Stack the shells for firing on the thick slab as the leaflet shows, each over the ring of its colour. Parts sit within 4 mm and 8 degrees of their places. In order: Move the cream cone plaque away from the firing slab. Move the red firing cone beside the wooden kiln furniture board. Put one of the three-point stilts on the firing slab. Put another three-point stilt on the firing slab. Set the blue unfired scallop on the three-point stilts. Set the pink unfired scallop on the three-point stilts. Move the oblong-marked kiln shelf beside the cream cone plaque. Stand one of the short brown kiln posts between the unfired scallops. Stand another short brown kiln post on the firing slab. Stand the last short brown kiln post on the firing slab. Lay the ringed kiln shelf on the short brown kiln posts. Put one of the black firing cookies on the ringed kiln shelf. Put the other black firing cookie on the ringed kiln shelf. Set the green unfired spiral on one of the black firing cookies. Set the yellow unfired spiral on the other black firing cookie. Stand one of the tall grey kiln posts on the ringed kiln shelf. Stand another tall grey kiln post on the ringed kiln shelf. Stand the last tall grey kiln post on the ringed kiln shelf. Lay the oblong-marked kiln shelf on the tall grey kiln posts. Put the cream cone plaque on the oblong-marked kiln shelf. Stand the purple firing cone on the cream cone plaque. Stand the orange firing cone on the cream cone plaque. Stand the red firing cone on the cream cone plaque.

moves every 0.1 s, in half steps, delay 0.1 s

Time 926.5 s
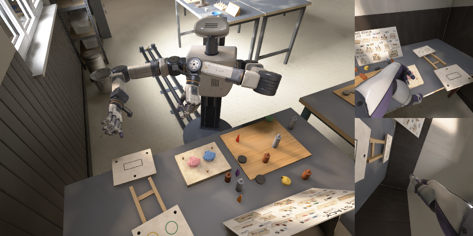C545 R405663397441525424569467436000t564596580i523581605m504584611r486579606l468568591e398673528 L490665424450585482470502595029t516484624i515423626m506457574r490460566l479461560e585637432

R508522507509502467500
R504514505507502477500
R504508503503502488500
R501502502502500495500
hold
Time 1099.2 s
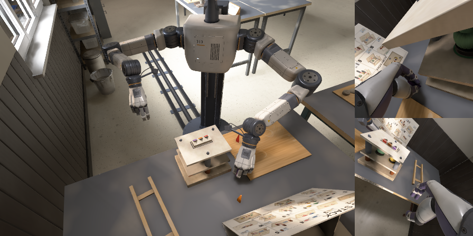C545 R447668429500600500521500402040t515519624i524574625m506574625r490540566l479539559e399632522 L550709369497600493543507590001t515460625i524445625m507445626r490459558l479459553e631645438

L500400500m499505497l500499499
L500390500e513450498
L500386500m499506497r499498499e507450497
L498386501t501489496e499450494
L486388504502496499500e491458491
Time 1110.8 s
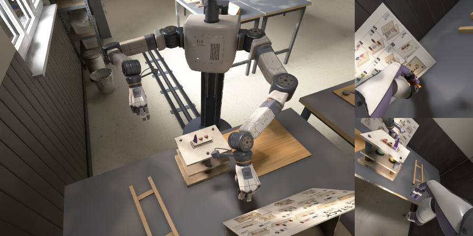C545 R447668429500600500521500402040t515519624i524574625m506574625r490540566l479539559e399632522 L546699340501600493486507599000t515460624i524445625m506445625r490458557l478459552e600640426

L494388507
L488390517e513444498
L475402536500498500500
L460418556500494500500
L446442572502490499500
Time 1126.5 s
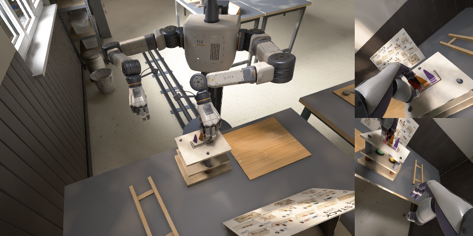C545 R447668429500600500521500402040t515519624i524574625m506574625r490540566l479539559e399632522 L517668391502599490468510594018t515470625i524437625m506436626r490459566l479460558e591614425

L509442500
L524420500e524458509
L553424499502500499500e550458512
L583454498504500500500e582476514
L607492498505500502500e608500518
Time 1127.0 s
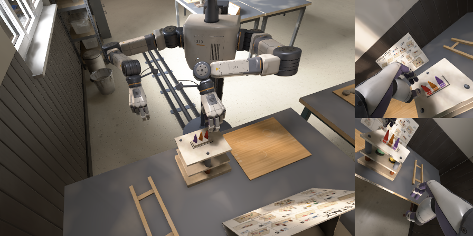C545 R447668429500600500521500402040t515519624i524574625m506574625r490540566l479539559e399632522 L522654391502599490468510594018t515470625i524437625m506436626r490460566l479460559e596607426

L615518496505500502500e612516522
L615534496507500501500e610526527
L614538497e607524535
L614536497504498500500
L614536497504498500500
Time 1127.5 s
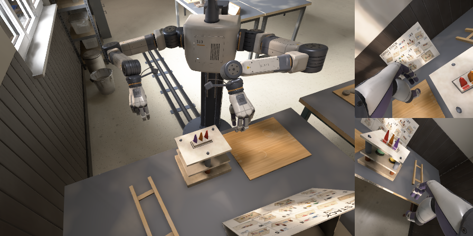C545 R447667429500600500521500402040t515519624i524574625m506574625r490540566l479539559e399632522 L549657390501600495468505595018t515470625i524437625m506436626r490460566l479460559e623610432

L612536498507500501500
L607536498
L592530498504500500500
L568522499e548510541
L541512498
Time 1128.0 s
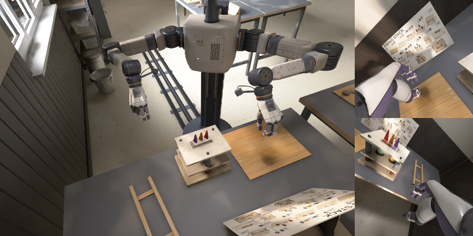C545 R448667429500600500521500402040t515519624i524574625m506574625r490540566l479539559e399632522 L576666389500600499467501595018t515470625i524437625m506436626r490460566l479460559e646618446

L517504499500500500500
hold
hold
hold
hold
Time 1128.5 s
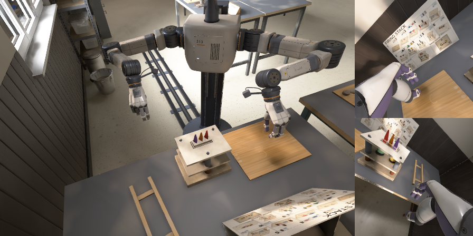C545 R447668429500600500521500402040t515519624i524574625m506574625r490540566l479539559e399632522 L582668389500600500467500595018t515470625i524437625m506436626r490460566l479460559e650618449

hold
hold
hold
hold
hold
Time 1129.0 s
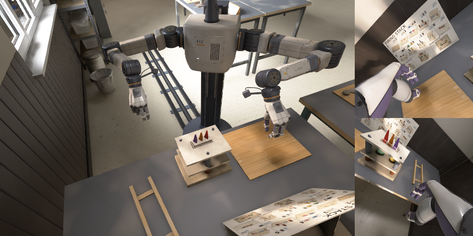C545 R447668429500600500521500402040t515519624i524574625m506574625r490540566l479539559e399632522 L582668389500600500467500595018t515470625i524437625m506436626r490460566l479460559e649618449

done
